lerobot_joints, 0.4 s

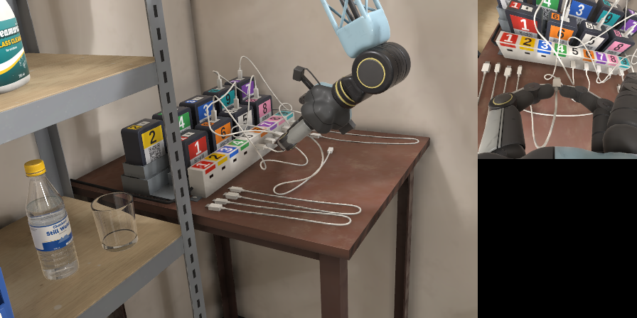R joints 16 78 -2 129 -2 -80 77, 578 -159 103, 77 -21 -61, -12 -98 19, 8, tips 0 -18 158, 30 121 160, 0 14 160, -30 125 156. Torso joints 820. Base. Camera 191 822 484, 43 -82 -37, -90 -43 -9
{"j1.pos": 16.2, "j2.pos": 78.3, "j3.pos": -1.6, "j4.pos": 129.4, "j5.pos": -2.0, "j6.pos": -80.3, "j7.pos": 77.3, "grip.pos": 5, "thumb_x.pos": 0.0, "thumb_y.pos": -17.7, "thumb_z.pos": 158.1, "index_x.pos": 30.3, "index_y.pos": 121.4, "index_z.pos": 160.0, "middle_x.pos": 0.0, "middle_y.pos": 13.7, "middle_z.pos": 160.4, "ring_x.pos": -30.3, "ring_y.pos": 125.3, "ring_z.pos": 156.3, "t1.pos": 820.2, "forward.pos": 0.0, "left.pos": 0.0, "turn_left.pos": 0.0}

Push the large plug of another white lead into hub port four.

{"j1.pos": 18.3, "j2.pos": 89.8, "j3.pos": -0.6, "j4.pos": 122.9, "j5.pos": -9.7, "j6.pos": -99.7, "j7.pos": 81.6, "grip.pos": 0, "thumb_x.pos": 0.0, "thumb_y.pos": -4.5, "thumb_z.pos": 150.1, "index_x.pos": 30.3, "index_y.pos": 121.5, "index_z.pos": 160.2, "middle_x.pos": 0.0, "middle_y.pos": -8.0, "middle_z.pos": 146.4, "ring_x.pos": -30.3, "ring_y.pos": 126.0, "ring_z.pos": 156.1, "t1.pos": 820.6, "forward.pos": 0.0, "left.pos": 0.0, "turn_left.pos": 0.0}
